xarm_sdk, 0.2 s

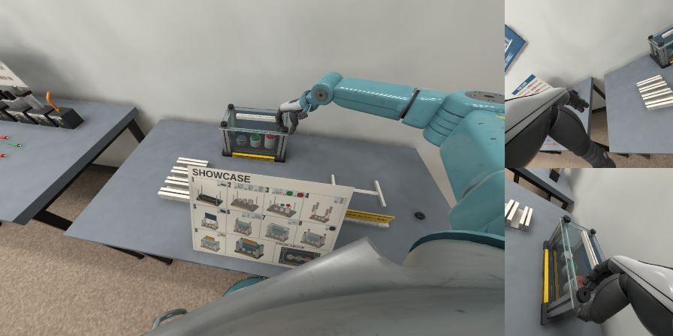R 587 -332 963, 0 0 -100, 95 31 0, 37, tips 15 21 124, 24 73 126, 6 72 126. L 423 377 1213, 0 0 -100, -100 0 0, 96, tips 15 12 123, 21 -106 124, 4 -106 125. Base. Head -20 52. Camera 127 -26 1390, 58 -21 -79, -34 -94 0
right.set_servo_cartesian([586.5, -332.0, 962.8, 180.0, 0.0, 107.8])
right.set_gripper_position(324)
right.move_thumb(14.9, 21.0, 124.2)
right.move_index(24.3, 72.8, 125.7)
right.move_middle(6.5, 72.2, 125.5)
left.set_servo_cartesian([423.5, 377.1, 1212.5, 179.9, -0.1, -90.0])
left.set_gripper_position(850)
left.move_thumb(15.2, 12.0, 123.1)
left.move_index(21.2, -105.7, 124.2)
left.move_middle(4.1, -106.2, 125.3)
base.move(0.0, 0.0, 0.0)
head.move(-19.9, 51.9)

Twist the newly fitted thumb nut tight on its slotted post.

right.set_servo_cartesian([586.8, -332.3, 962.7, 180.0, 0.0, 107.6])
right.set_gripper_position(307)
right.move_thumb(15.0, 23.0, 124.3)
right.move_index(24.3, 69.8, 125.7)
right.move_middle(6.5, 69.8, 125.5)
left.set_servo_cartesian([423.4, 377.3, 1212.6, 179.9, -0.1, -90.0])
base.move(0.1, -0.1, 0.0)
